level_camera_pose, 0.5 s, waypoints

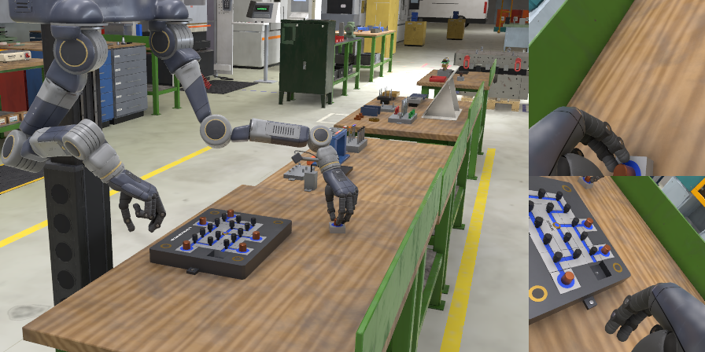R -270 507 1361, 0 100 0, 99 -1 15, 29, tips 15 25 124, 24 69 126, 6 69 125, -10 40 66, -21 39 59. L 219 601 1702, 0 100 0, -55 0 84, 17, tips 15 -31 124, 24 -63 125, 6 -61 126, -10 -40 66, -21 -39 60. Base. Camera 640, 1 27 96, 100 -2 0
R432627590500600500599499515029t500500500i500500500m500500500r500500500l500500500 L555650676500600500445500584017t500500500i500500500m500500500r500500500l500500500 B500500500

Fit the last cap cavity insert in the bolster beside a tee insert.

R432627590501600500599499515030 L555651675500600500445500584012t500498500i500505500m500503499l501500499
